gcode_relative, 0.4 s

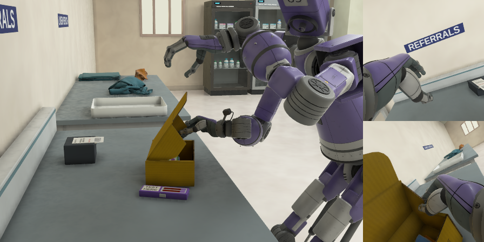R 512 -102 925, 95 4 -30, 10 -98 19, 0, tips 15 38 124, 20 53 126, 3 50 124, -12 46 120. L 557 141 1183, 54 -24 -81, -84 -13 -53, 55, tips 15 -12 125, 21 -82 126, 4 -82 125, -12 -82 121. Base. Camera 729 1326 1311, -15 -96 -24, -99 15 0

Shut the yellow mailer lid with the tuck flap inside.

T1 M100 (thumb) -1.3 -0.1 1.0
T1 M100 (middle) 1.1 -2.6 -1.9
T2 G91 G1 X5.2 Y-85.8 Z-33.0 A7.2 B2.4 C-4.4 S55.4
